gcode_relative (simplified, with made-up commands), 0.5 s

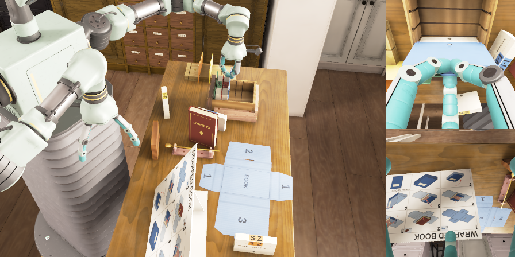R 378 -59 348, 0 0 -100, 0 100 0, 142, tips 0 -82 147, 71 41 147, -71 41 147. L 372 574 171, -1 -3 -100, 87 -49 1, 0, tips 0 6 146, 6 -4 146, -8 -6 146. Base. Camera 985 -456 1098, -43 55 -72, 79 61 0

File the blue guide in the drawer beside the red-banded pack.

T2 G91 G1 X-0.3 Y0.3 Z-33.4
